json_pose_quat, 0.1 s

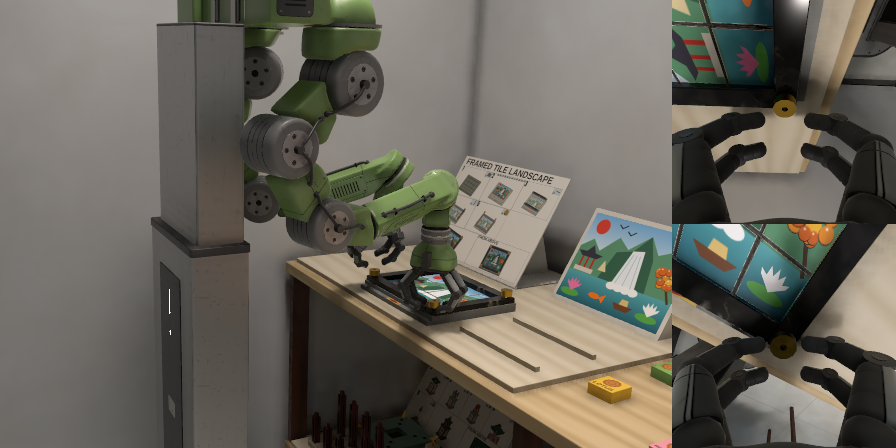R 342 -138 44, 0 0 -100, 57 -82 0, 34, tips 19 -25 131, 18 25 131, -18 25 131, -18 -25 130. L 356 145 73, 0 34 -94, -100 -1 0, 37, tips 19 27 131, 18 -26 130, -18 -26 130, -18 27 131. Base. Camera -560 -1414 581, 45 86 -22, 89 -46 3
{"right": {"position": [0.342, -0.138, 0.044], "rotation": [0.000, 0.955, 0.298, 0.002], "gripper": 0.034, "thumb": [0.019, -0.025, 0.131], "index": [0.018, 0.025, 0.131], "middle": [-0.018, 0.025, 0.131], "ring": [-0.018, -0.025, 0.130]}, "left": {"position": [0.356, 0.145, 0.073], "rotation": [0.121, -0.701, 0.692, 0.120], "gripper": 0.037, "thumb": [0.019, 0.027, 0.131], "index": [0.018, -0.026, 0.130], "middle": [-0.018, -0.026, 0.130], "ring": [-0.018, 0.027, 0.131]}, "base": [0.000, 0.000, 0.000]}

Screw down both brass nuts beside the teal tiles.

{"right": {"position": [0.342, -0.138, 0.045], "ring": [-0.018, -0.025, 0.131]}, "left": {"position": [0.354, 0.143, 0.091], "rotation": [0.037, -0.741, 0.669, 0.040], "gripper": 0.038, "ring": [-0.018, 0.027, 0.130]}}
